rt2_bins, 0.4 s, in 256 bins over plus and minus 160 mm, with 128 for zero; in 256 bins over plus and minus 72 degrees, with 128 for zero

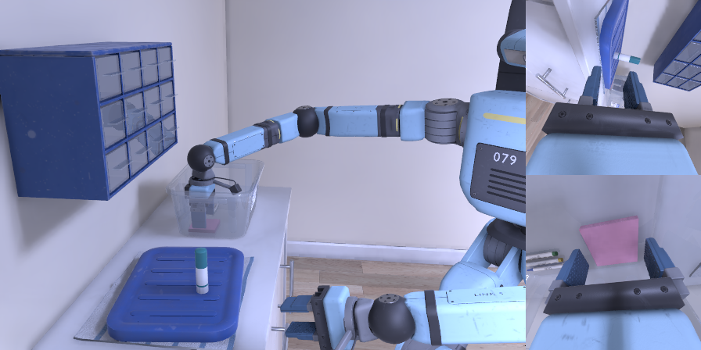R 634 -653 36, 0 0 -100, 70 71 0, 89. L 783 -108 66, 48 -84 -24, 7 -23 97, 37. Camera 1261 407 557, -59 -74 -31, -78 62 0

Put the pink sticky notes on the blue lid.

0 128 128 113 128 128 128 14 128 128 128 128 128 128 154
